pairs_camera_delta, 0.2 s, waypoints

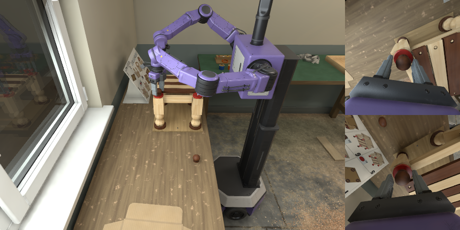R -73 -289 1453, 0 80 60, 95 19 -26, 52. L -80 -136 1242, -1 81 59, 57 -48 66, 52. Base. Camera 897, 0 -80 -60

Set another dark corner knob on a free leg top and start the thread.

R: position x=+0 y=-2 z=-2 | L: position x=+0 y=-3 z=-2 | base forward=+0 left=+0 turn_left=+0.0
